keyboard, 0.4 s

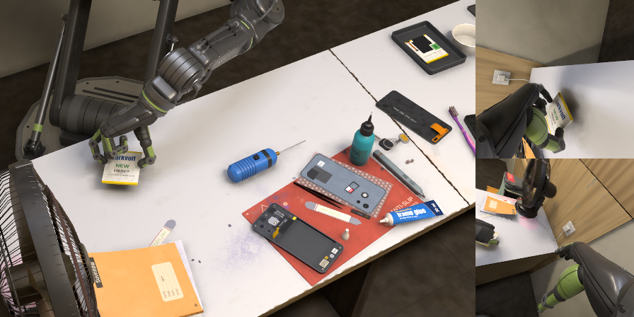R -381 762 1020, 0 100 0, -24 0 -97, 96, tips 15 -12 123, 21 106 124, 4 106 125, -13 107 122, -28 104 102. L -156 1034 865, -2 89 -46, 100 0 -4, 37, tips 14 -11 112, 15 -82 111, 6 -45 63, -10 -43 56, -22 -42 51. Camera 1065, 5 76 65, 100 -6 0

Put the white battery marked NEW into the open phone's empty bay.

L> d33 r22 s13 q5 x15
